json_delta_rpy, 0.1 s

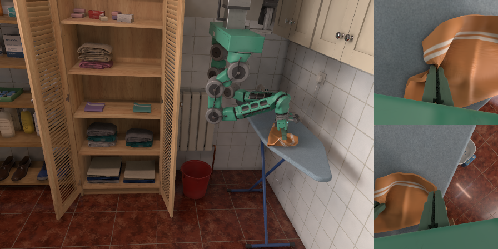R 300 -349 945, 26 -15 -95, -50 -87 0, 2. L 389 -183 889, 21 -23 -95, -87 -49 -7, 3. Base. Camera -448 -1680 1705, 11 89 -44, 99 -9 6

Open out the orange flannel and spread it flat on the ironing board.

{"right": {"grip": 0.00}, "left": {"position": {"x": 0.0, "y": -0.3, "z": 0.9}, "grip": 0.18}}
